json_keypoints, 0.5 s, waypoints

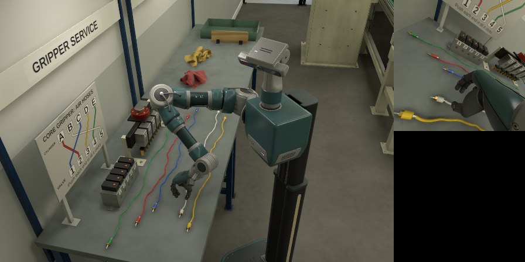R 392 -101 79, 7 4 -100, 64 -77 1, 28, tips 15 25 124, 24 68 125, 6 68 125, -10 40 66, -21 39 60. Base. Camera 723 897 1164, -31 -75 -58, -91 41 -4
{"arm": {"points": [383.3, -105.9, 198.1, 376.8, -82.3, 78.2, 407.4, -119.1, 78.8], "thumb": [14.9, 25.3, 124.4], "index": [23.6, 68.3, 125.3], "middle": [6.0, 68.1, 125.0], "ring": [-9.7, 40.5, 66.2], "little": [-20.9, 39.3, 60.0]}, "base": [0.0, 0.0, 0.000]}

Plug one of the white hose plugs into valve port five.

{"arm": {"points": [397.1, -83.8, 148.4, 388.7, -61.5, 28.3, 420.7, -97.2, 29.0], "thumb": [15.1, 25.2, 124.4], "index": [23.7, 68.1, 125.5], "middle": [6.0, 68.0, 125.2], "ring": [-9.8, 40.5, 65.3], "little": [-20.7, 39.4, 60.1]}}
